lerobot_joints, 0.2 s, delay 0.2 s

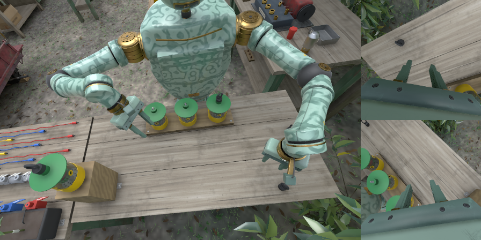R joints 98 67 -69 128 128 -92 -150, 432 -201 1059, 23 41 -88, 87 -50 0, 46. L joints 90 35 -70 78 125 -128 -130, 584 234 965, -1 0 -100, -59 -80 1, 45. Torso joints 279. Base. Camera 726 -33 1581, -51 -7 -86, 8 99 -12
{"right_j1.pos": 97.6, "right_j2.pos": 66.8, "right_j3.pos": -69.2, "right_j4.pos": 127.9, "right_j5.pos": 127.5, "right_j6.pos": -92.2, "right_j7.pos": -150.1, "right_grip.pos": 42, "left_j1.pos": 89.7, "left_j2.pos": 34.8, "left_j3.pos": -69.8, "left_j4.pos": 78.0, "left_j5.pos": 124.7, "left_j6.pos": -128.0, "left_j7.pos": -130.1, "left_grip.pos": 41, "t1.pos": 278.7, "forward.pos": 0.0, "left.pos": 0.0, "turn_left.pos": 0.0}

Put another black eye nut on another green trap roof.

{"right_j1.pos": 97.6, "right_j2.pos": 66.8, "right_j3.pos": -69.2, "right_j4.pos": 127.9, "right_j5.pos": 127.6, "right_j6.pos": -92.2, "right_j7.pos": -150.2, "right_grip.pos": 42, "left_j1.pos": 89.5, "left_j2.pos": 34.1, "left_j3.pos": -71.2, "left_j4.pos": 72.7, "left_j5.pos": 121.1, "left_j6.pos": -123.9, "left_j7.pos": -119.6, "left_grip.pos": 25, "t1.pos": 278.7, "forward.pos": 0.0, "left.pos": 0.0, "turn_left.pos": 0.0}
